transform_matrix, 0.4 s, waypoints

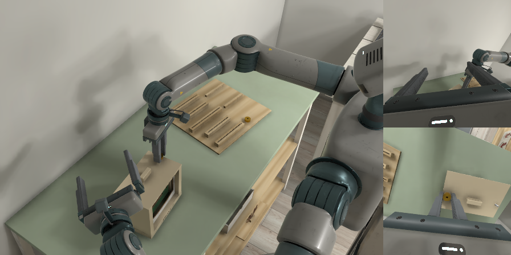R 606 160 187, -1 0 -100, -18 98 1, 26. L 569 437 408, 77 -63 -11, -54 -74 41, 128. Base. Camera 32 896 1223, 38 -61 -70, -83 -55 4
right matrix: -0.984 -0.175 -0.006 0.606 -0.175 0.984 0.005 0.160 0.005 0.006 -1.000 0.187; gripper: 0.026
left matrix: 0.339 -0.538 0.772 0.569 0.252 -0.738 -0.625 0.437 0.906 0.407 -0.114 0.408; gripper: 0.128
base: 0.000 0.000 0.000

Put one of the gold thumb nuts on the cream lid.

right matrix: -0.985 -0.174 -0.002 0.604 -0.174 0.985 0.004 0.161 0.001 0.004 -1.000 0.186; gripper: 0.000
left matrix: 0.339 -0.538 0.772 0.570 0.252 -0.739 -0.625 0.437 0.906 0.406 -0.115 0.408
